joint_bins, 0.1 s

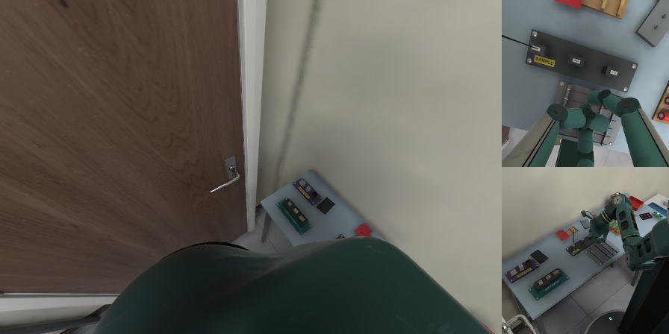R joints 124 18 85 47 -104 77, -73 -406 69, 2 -24 -97, -97 23 -7, 14, tips 0 22 124, 10 6 152, -11 6 152. Torso joints 720. Base. Head -35 55. Camera 89 -41 824, 47 -33 -82, -57 -82 0

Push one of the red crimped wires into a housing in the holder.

127 127 129 128 129 129 25 128 129 128 128 128 128 128 128 128 128 128 128 128 128 128
